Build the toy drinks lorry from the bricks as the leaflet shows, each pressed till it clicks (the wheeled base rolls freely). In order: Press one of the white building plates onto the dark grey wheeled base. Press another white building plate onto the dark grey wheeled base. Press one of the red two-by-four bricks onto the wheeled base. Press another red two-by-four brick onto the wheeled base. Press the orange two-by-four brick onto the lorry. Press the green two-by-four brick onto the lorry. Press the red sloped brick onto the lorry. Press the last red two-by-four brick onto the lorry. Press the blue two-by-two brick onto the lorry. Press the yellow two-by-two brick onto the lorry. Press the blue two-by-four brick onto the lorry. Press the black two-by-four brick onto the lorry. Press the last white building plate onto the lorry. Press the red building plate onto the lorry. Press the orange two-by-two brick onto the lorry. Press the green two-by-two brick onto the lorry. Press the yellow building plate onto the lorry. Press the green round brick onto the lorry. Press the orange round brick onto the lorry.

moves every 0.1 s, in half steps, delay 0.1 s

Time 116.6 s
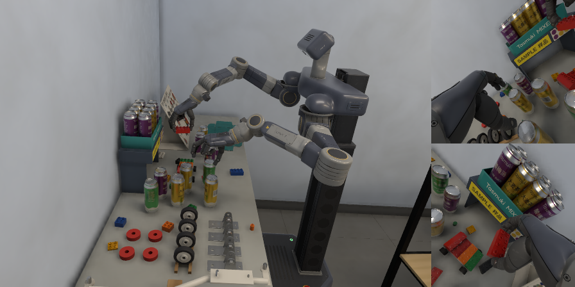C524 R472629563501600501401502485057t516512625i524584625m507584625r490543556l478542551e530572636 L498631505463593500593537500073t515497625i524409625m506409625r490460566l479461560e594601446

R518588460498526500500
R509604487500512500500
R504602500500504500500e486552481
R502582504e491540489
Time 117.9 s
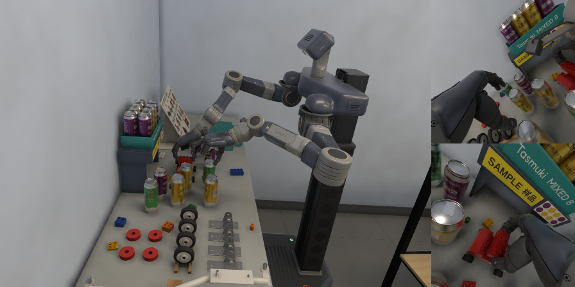C524 R475659555502600500400502503057t515512624i524584625m507584625r490543556l478542551e526585627 L498632505463593500593537500073t515497625i524409625m506409625r490460566l479461560e594601446

R502498504
hold
hold
R502510504498498500500
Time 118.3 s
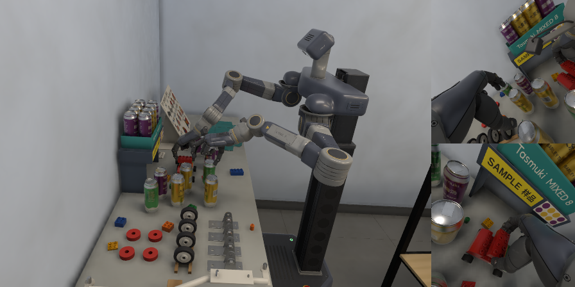C524 R475659556502600500400502503057t515512624i524584625m507584625r490543556l478542551e526585627 L498632505463593500593537500073t515497625i524409625m506409625r490460566l479461560e594601446

R504522504498496500500
R504528504
R504528502
R502516500
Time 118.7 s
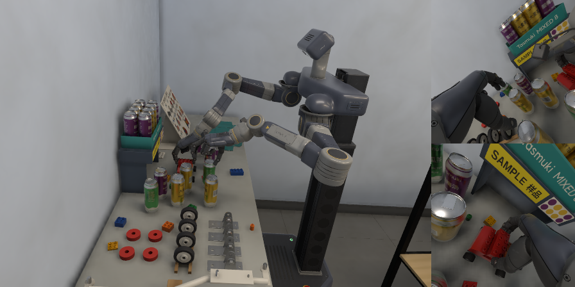C524 R475665556502600499400502501057t515512624i524584625m507584625r490543556l478542551e526588628 L498632505463593500593537500073t515497625i524409625m506409625r490460566l479461560e594601446

hold
R502500502
hold
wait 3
R502498500
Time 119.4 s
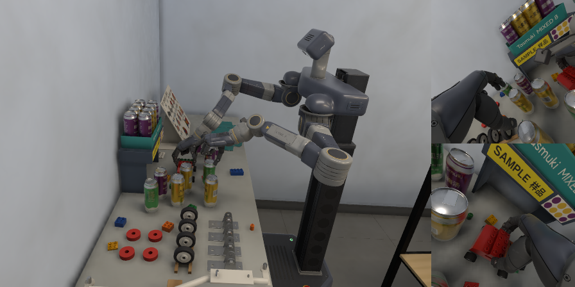C524 R475666556502600499400502501057t515512624i524584625m507584625r490543556l478542551e526589627 L498632505463593500593537500073t515497625i524409625m506409625r490460566l479461560e594601446

R502500500
hold
R502502502
R502504502
